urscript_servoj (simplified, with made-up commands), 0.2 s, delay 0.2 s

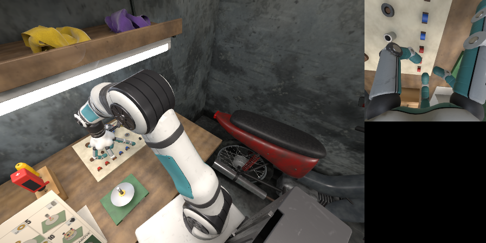R joints -20 24 103 1 53 -126, 553 180 89, -1 0 -100, -83 56 1, 36, tips 0 -26 132, 113 -37 129, 16 21 132, -16 21 132, -111 -36 131. Torso joints 632. Base. Camera 6 139 730, 56 -43 -71, -61 -79 0
servoj([-0.3439, 0.4203, 1.8021, 0.0092, 0.9242, -2.2049])
rq_move(196)
set_thumb([0.000, -0.026, 0.132])
set_index([0.113, -0.037, 0.129])
set_middle([0.016, 0.021, 0.132])
set_ring([-0.016, 0.021, 0.132])
set_little([-0.111, -0.036, 0.131])
set_torso([0.632])
set_base([0.000, 0.000, 0.0000])

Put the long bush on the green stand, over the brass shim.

servoj([-0.2773, 0.6478, 1.4881, 0.0023, 1.0014, -2.2318])
set_index([0.113, -0.036, 0.129])
set_middle([0.016, 0.022, 0.132])
set_ring([-0.016, 0.022, 0.132])
set_little([-0.113, -0.037, 0.129])
